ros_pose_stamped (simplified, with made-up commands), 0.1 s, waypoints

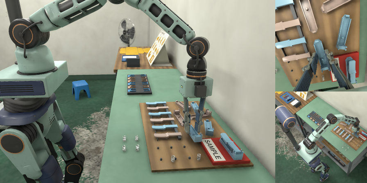R 623 -197 52, 1 -9 -100, 100 7 0, 25. Base. Camera 394 -793 435, 5 93 -38, 100 -5 0
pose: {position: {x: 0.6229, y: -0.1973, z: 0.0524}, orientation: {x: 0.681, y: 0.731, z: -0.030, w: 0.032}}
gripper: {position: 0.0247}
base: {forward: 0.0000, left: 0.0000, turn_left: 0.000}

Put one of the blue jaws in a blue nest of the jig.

pose: {position: {x: 0.6181, y: -0.1760, z: 0.0814}, orientation: {x: 0.677, y: 0.735, z: -0.031, w: 0.032}}
gripper: {position: 0.0004}
base: {forward: 0.0006, left: -0.0006, turn_left: 0.000}
